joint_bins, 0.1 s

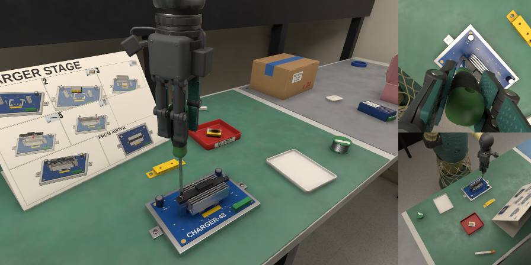R joints 163 -12 16 87 7 -72 154, 699 47 235, 1 1 -100, 68 -73 0, 31. Torso joints 469. Base. Camera 341 163 440, 79 -34 -51, -38 -92 3

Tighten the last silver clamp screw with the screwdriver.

128 130 130 127 126 126 121 51 128 128 128 128
